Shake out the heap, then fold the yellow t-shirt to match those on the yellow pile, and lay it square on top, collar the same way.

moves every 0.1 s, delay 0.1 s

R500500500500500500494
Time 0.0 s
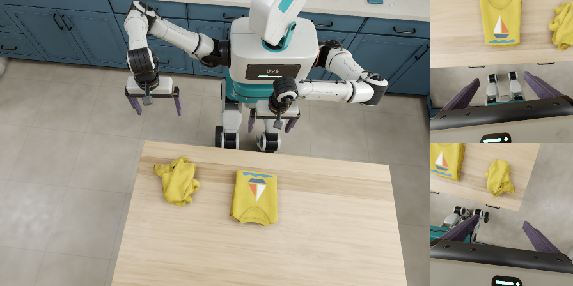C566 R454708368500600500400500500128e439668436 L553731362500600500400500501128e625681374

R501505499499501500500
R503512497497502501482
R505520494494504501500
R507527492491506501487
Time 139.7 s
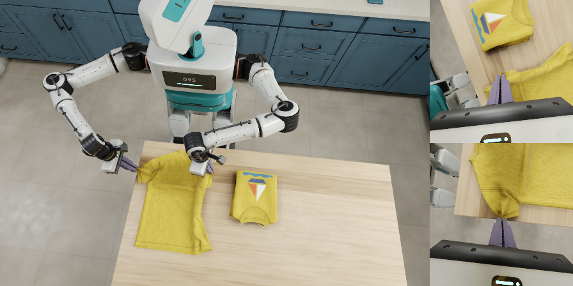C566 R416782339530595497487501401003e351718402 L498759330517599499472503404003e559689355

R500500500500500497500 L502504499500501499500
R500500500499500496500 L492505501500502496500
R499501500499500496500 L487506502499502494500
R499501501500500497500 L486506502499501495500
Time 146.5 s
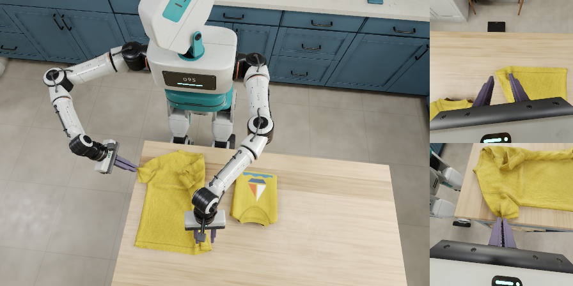C566 R416782339550587494487501401003e348721410 L494762264497594465400496496043e540703349

L504503492
hold
L499500500
hold
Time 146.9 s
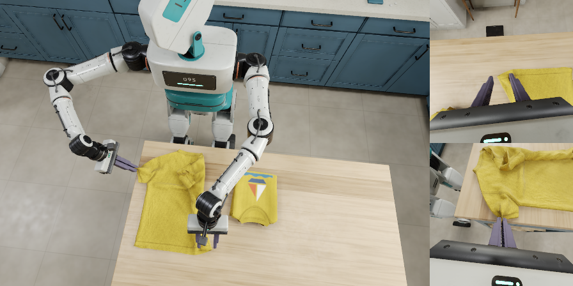C566 R416782339550586494487501401003e348721410 L496763261496593463400497502046e540705348

hold
hold
L501505500501499500497
L502511500501496499493
L502518499501493499500
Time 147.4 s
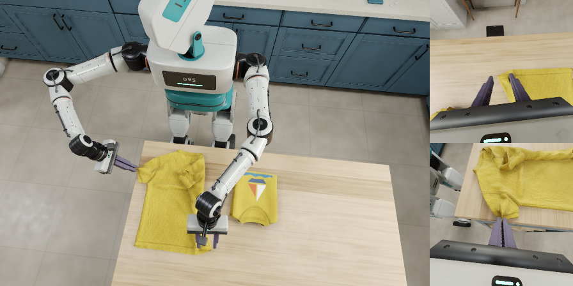C566 R416782340550586494487501401003e348721410 L496764261497593463400497501046e540706348

L502522498502491499488e486509501
L503525498503490499500e479510501
L503525498503489499500
L503524498502491499500
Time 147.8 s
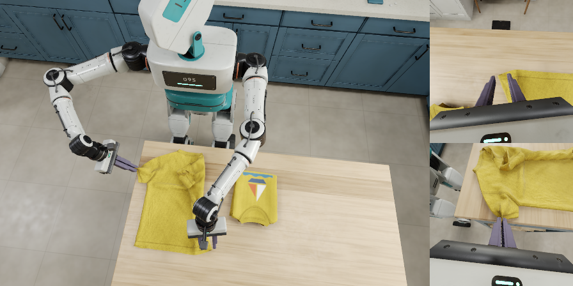C566 R416782339550587494487501401003e348721410 L497774261503594466401499488034e533710348

L502523498501495499500
L502518497
L501513498500499500497
L501507499500500500497
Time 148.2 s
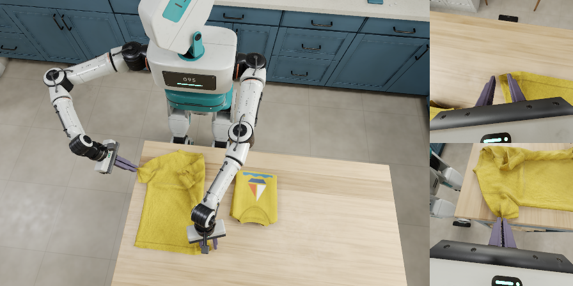C566 R416782339550587494487501401003e348721410 L498783260507595469402500479034e525716349

hold
hold
hold
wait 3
L500502499
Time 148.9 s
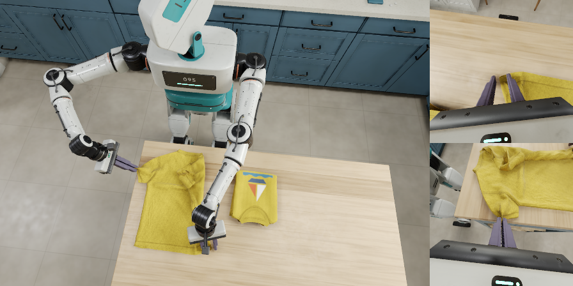C566 R416782339550586494487501401003e348721410 L498785259507595469402500479031e525717349

L500503499
L500503499
L501503499
hold
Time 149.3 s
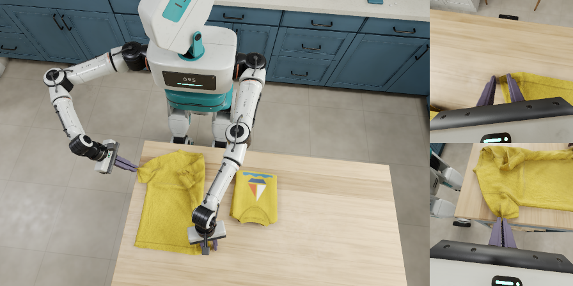C566 R416782340550586494487501401003e348721410 L498786259507595469402500479031e523718349

L500502500500500499488
R500500499
hold
L500503500500500500500
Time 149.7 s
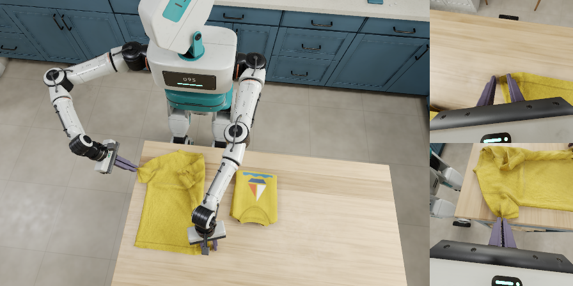C566 R416782339550586494487501401003e348721410 L498786259507595468402500479031e522718350

hold
hold
L501503500500499500491
hold
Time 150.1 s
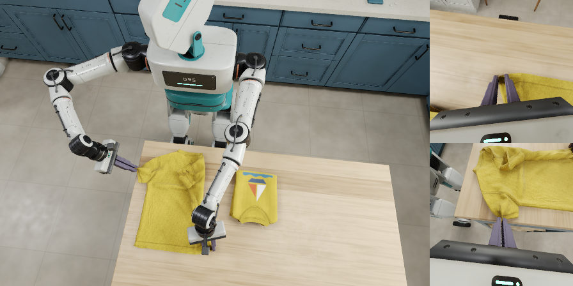C566 R416782339550586494487501401003e348721410 L498786259507595468402500479019e523718350

L502503500500500499497
hold
L501503500501500500504
hold
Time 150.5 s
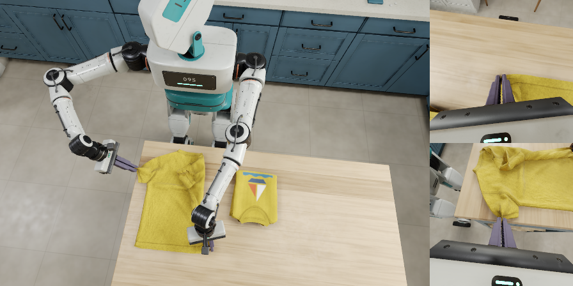C566 R416782339550586494487501401003e348721410 L498786259507594468402500479005e523718349

L501504500500500499495
L501504500500500499500
L501503500
hold
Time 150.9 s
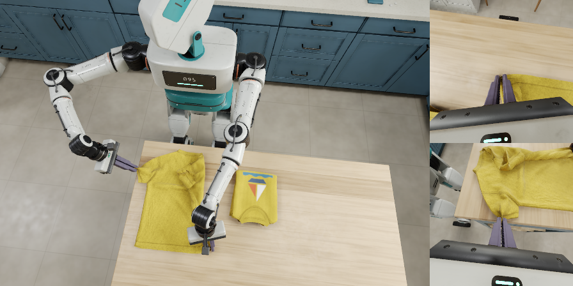C566 R416782339550586494487501401003e348721410 L498786259507594468402500479009e522719350

hold
hold
hold
L501503501
hold
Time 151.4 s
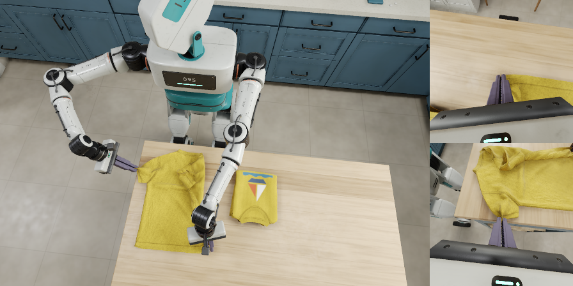C566 R416782339550586494487501401003e348721410 L498786259507595468402500479003e522719350

hold
L501500500500501500500
L501497499499502500500
L500492498498503499500
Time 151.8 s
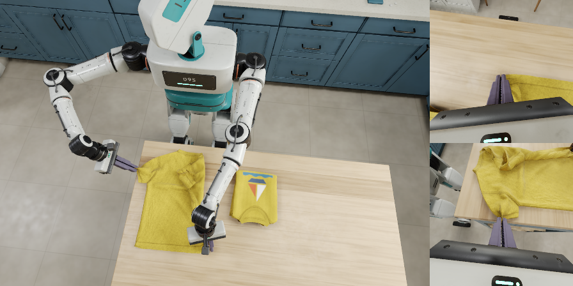C566 R416782339550586494487501401003e348721410 L498786259507594468402500480003e524718349

L498488498498503499500
L497486498497504499500
L496487499497505499500
L494489500497506499500
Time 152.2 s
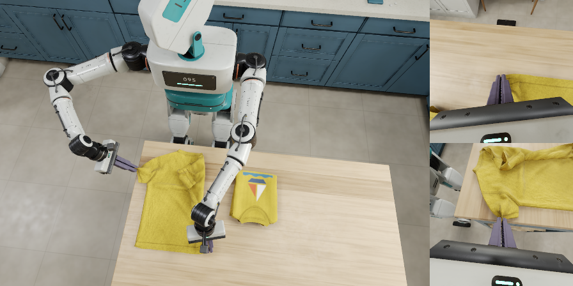C566 R416782339550586494487501401003e348721410 L497781258506593464401501485003e529715348

L491490500497507498500
L490491499497506497500
L489493499497506497500
L488494500497506498500
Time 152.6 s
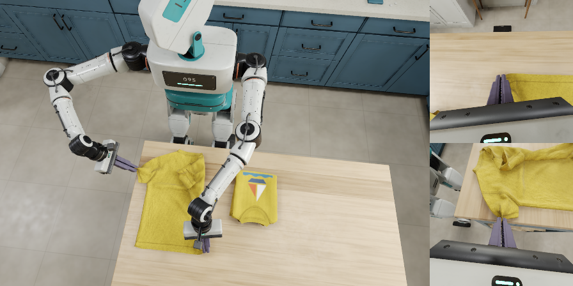C566 R416782339550586494487501401003e348721410 L495777258505591460400503493003e531712348

L488495500497506498500
L488496500497505497500
L486498500497505497500
L487500500497504497500
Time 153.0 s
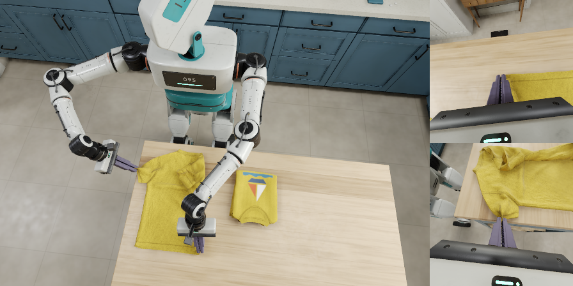C566 R416782339550587494487501401003e348721410 L489774258505589455400507502003e530711348

L488502500497503497500
L488502500497502497500
L487502500497502497500
L488503500498502496500
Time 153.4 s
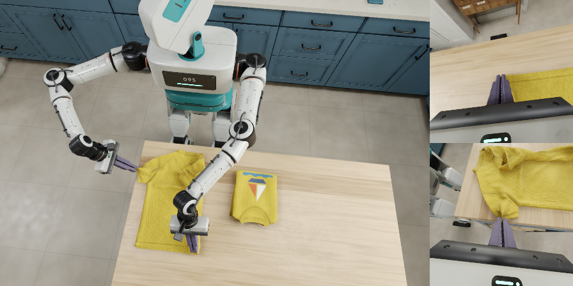C566 R416782339550587494487501401003e348721410 L483775258507587451401512507003e526712349

L488503501497503496500
L488503500497503496500
L489505500497503496500
L489506500497503495500
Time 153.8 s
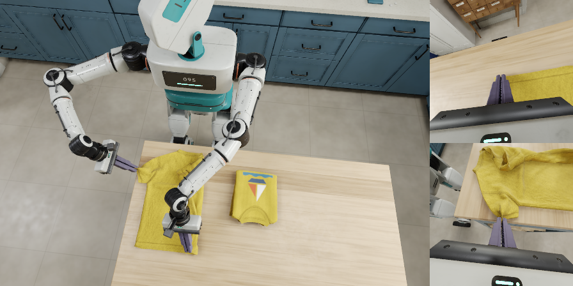C566 R416782339550587494487501401003e348721410 L478776258510584447402518510003e519713350

L490507500497503494500
L491508500498503494500
L492509501498503495500
L494507501498502496500
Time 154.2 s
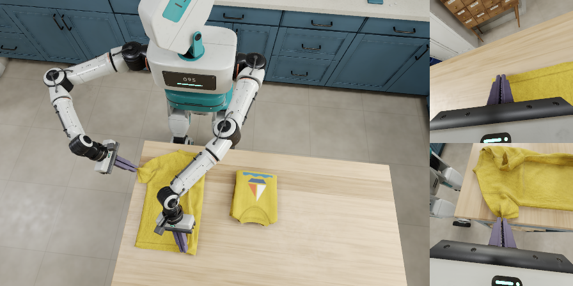C566 R416782339550587494487501401003e348721410 L473779258515581443405527513003e512717353

L496505500498502497500
hold
hold
hold
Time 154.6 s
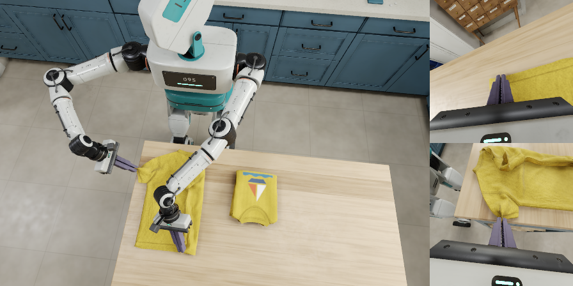C566 R416782339550586494487501401003e348721410 L471781258517579441406531515003e509719354

hold
hold
L497502500500500501500
L494504500500500502500
L493505500501500503500
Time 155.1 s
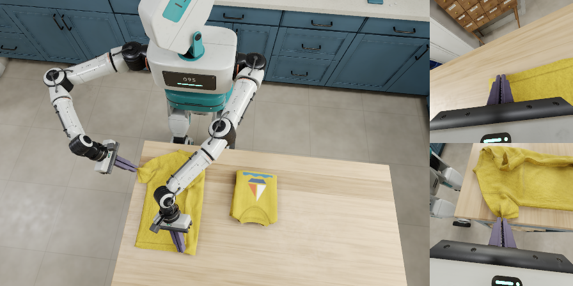C566 R416782339550586494487501401003e348721410 L471782258516579441406530515003e509719354

L494504500501500503514
L496502501500500503500
L497501501500500503500
L498499500500500502500
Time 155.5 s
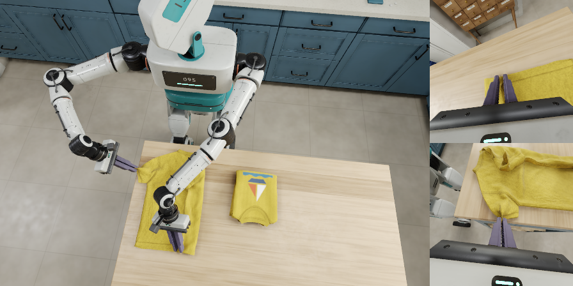C566 R416782339550586494487501401003e348721410 L468783258512580441405526515017e508720354

L496498500500500502500
L494495500500500503500
L493491500501500505500
Re500500499 L493485501501500506500e509486496
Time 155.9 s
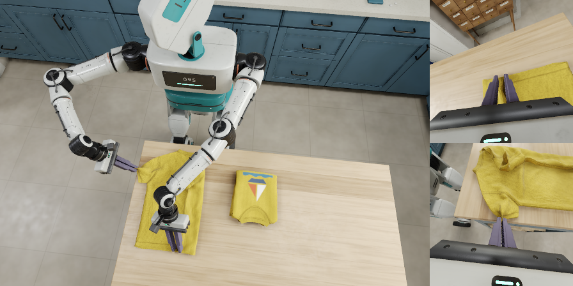C566 R416782339550586494487501401003e348721410 L467782258510581442404522515017e509719354

L495481503500500506500
L497487503
L499496501501500501500
hold
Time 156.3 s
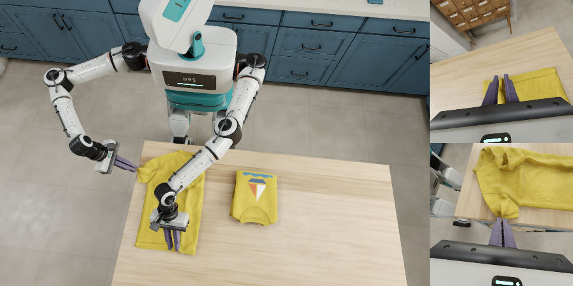C566 R416782339550587494487501401003e348721410 L464776259503581442402515515017e514714352

L500501500
hold
hold
L500497501501498502500
L500492503503495504500
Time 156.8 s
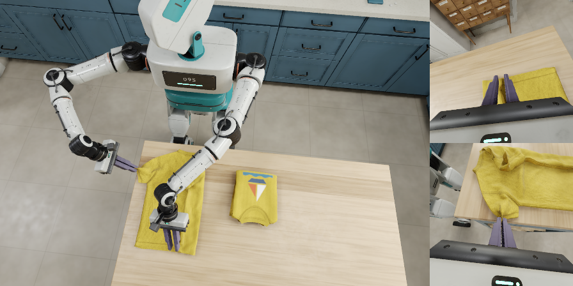C566 R416782339550586494487501401003e348721410 L464776259503582443402514515017e513714352

L501487506504492506500
L502485509505490508503
L503484510506490509500
L503485512506490509504
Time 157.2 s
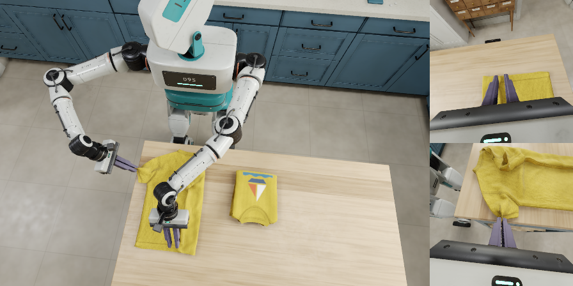C566 R416782339550586494487501401003e348721410 L465770262501586448400503503017e514711352

L504487514506489509500
L505488515506489509506
L505490516507489508500
L505491517507489508500
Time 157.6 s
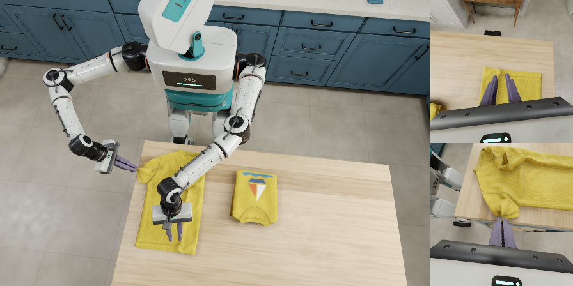C566 R416782339550586494487501401003e348721410 L466764268497590456401490486023e521706351

L505493519506490509500e523491496
Re500496500 L506495519506490509500e526490498
L506497520507489509500
R500500500 L506498520507489508503
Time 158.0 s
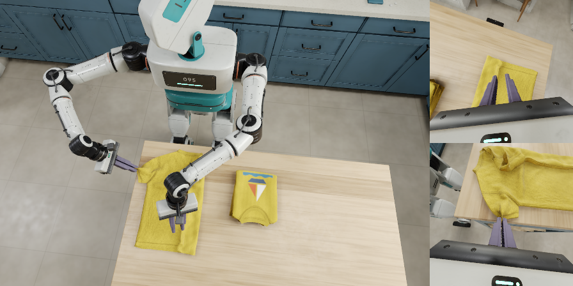C566 R416782339550586494487501401003e348721410 L469761276491593463407479469023e531702350

L505499518507489507500
L505500516508489506500
L505501516509488505500
L506501517509488505500
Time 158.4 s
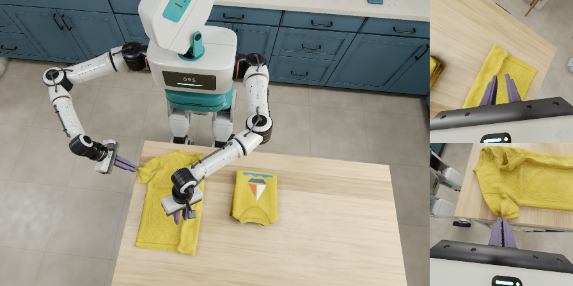C566 R416782339550586494487501401003e348720410 L471761283487595470415474453023e539701349

L506502518508489505500
L507502519508489505500
L507502520508488505500
L508502521508488505500
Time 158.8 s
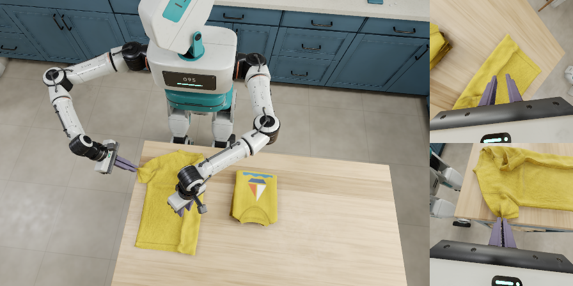C566 R416782339550586494487501401003e348720410 L473761291484597480427475436026e545702349

L509503522508489505500e520499502
L509503523509489505500
L509503524509488505500
L509504524508488505500
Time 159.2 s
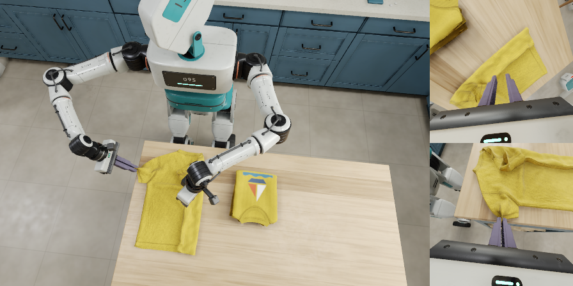C566 R416782339550586494487501401003e348720410 L477763302479597489445479420026e554702350

L510505525508488505500
L510505526509489505503
L510506526509489505500
L511506527508488505500
